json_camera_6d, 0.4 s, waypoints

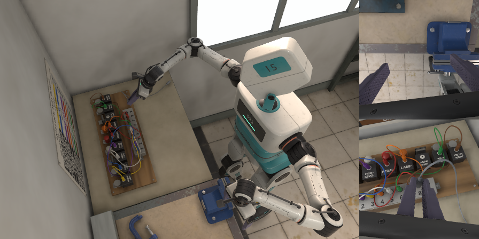R -267 -98 1708, -59 49 64, 2 -78 62, 13. L 228 376 1289, 2 53 85, -45 -75 48, 128. Base. Camera 1576, -2 -53 -85
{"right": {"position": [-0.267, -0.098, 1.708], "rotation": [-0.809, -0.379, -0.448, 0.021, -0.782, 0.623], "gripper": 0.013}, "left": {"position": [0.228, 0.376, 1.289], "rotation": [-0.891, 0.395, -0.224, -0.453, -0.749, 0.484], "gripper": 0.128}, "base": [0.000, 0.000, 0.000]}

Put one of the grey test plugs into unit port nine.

{"right": {"position": [-0.299, -0.077, 1.784], "rotation": [-0.713, -0.311, -0.628, -0.103, -0.840, 0.533], "gripper": 0.000}, "left": {"position": [0.227, 0.376, 1.289], "rotation": [-0.891, 0.395, -0.224, -0.453, -0.748, 0.484], "gripper": 0.128}, "base": [0.000, 0.000, 0.000]}
